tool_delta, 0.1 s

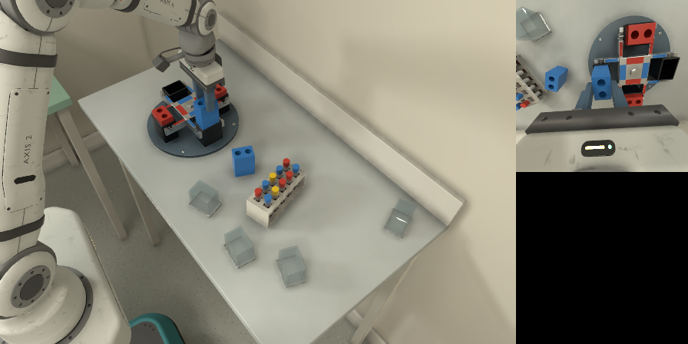R -120 680 747, 0 100 0, -61 0 79, 32. Base. Camera 818, 0 79 62, 100 -1 0

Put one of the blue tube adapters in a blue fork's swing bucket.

R500500502500500500491 B500500500
